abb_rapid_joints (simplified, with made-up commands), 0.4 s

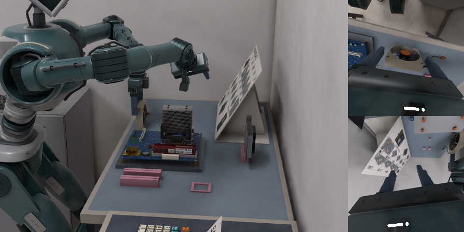R joints 108 37 -103 98 -61 34 -39, 528 1 254, 28 75 -60, -95 14 -28, 56. L joints 95 64 -103 136 85 -82 -115, 316 223 79, 0 0 -100, 11 99 0, 109. Torso joints 346. Base. Camera 448 -1676 708, 0 94 -33, 100 0 0
T_ROB_R: MoveAbsJ [107.9,37.3,-103.4,98.3,-61.1,33.6,-39.1], v10, fine, tool0;
T_ROB_R: g_MoveTo 55.8;
T_ROB_L: MoveAbsJ [94.6,64.0,-103.0,135.7,84.8,-82.3,-114.5], v10, fine, tool0;
T_ROB_L: g_MoveTo 109.5;
Set_torso [345.6];
Set_base [0.0,0.0,0.0];

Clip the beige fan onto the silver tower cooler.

T_ROB_L: MoveAbsJ [94.7,64.1,-103.0,135.8,84.9,-82.4,-114.5], v10, fine, tool0;
T_ROB_L: g_MoveTo 69.5;
Set_base [0.1,0.1,0.0];
